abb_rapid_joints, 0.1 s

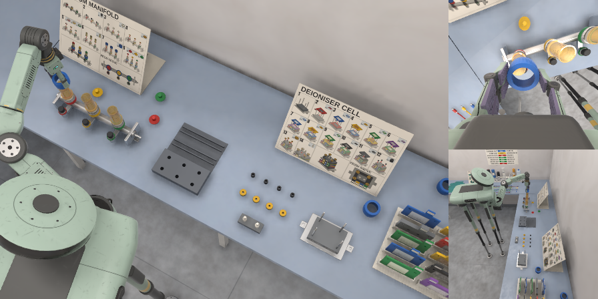R joints -73 115 85 69 68 103 -148, 704 333 224, 0 -1 -100, -53 -85 0, 55. Torso joints 604. Base. Camera -63 -516 1771, 38 12 -92, 25 -97 -2
MoveAbsJ [-72.8,114.8,84.8,69.0,67.9,103.0,-147.9], vmax, fine, tool0;
g_MoveTo 55.0;
Set_torso [603.6];
Set_base [0.0,0.0,0.0];

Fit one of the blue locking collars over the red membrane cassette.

MoveAbsJ [-72.7,114.2,86.1,68.2,69.0,102.0,-148.7], vmax, fine, tool0;
g_MoveTo 45.4;
Set_base [-0.1,-0.1,0.0];
